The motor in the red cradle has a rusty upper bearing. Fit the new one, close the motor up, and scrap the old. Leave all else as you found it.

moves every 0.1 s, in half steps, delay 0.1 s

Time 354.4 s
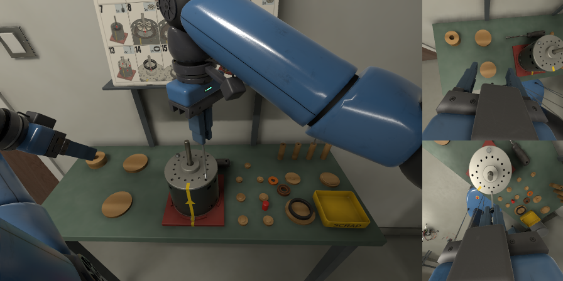C539 R486564330500600502565499576009e545528280 L414574335520582554594500466066e463541253

R500500500
hold
hold
hold
R500506500
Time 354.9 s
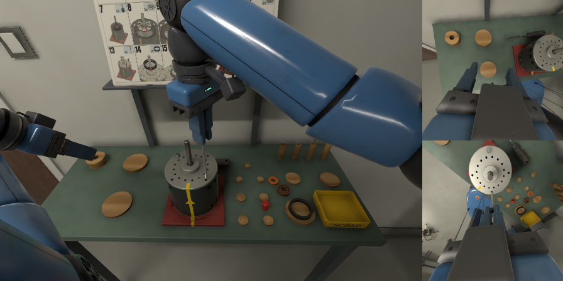C539 R486564330500600502565499576009e545528280 L414574335520582554594500466066e463541253

R498512498
R498514498
R498512500
R500506500
hold
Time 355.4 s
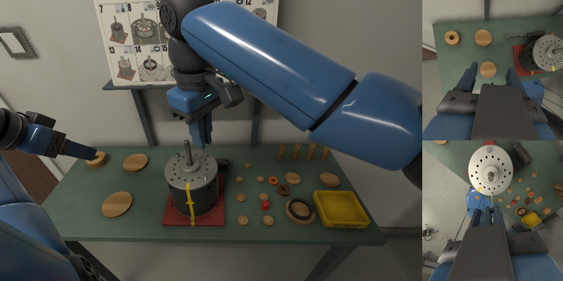C539 R486567330500600502565499576009e545528279 L414574335520582554594500466066e463541253

R500500500
hold
R500502500
R500516500
R500534500
R502548500
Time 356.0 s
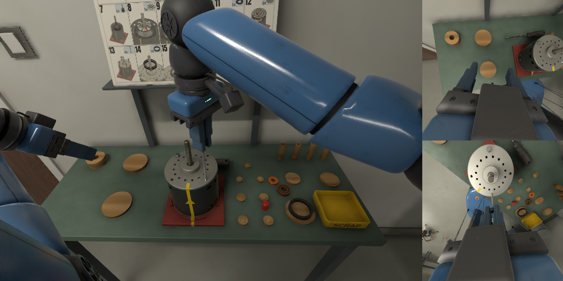C539 R486570330500600502565499576009e545528279 L414574335520582554594500466066e463541253

R500556500
R500560500
R502558498
R502556498
R500552500
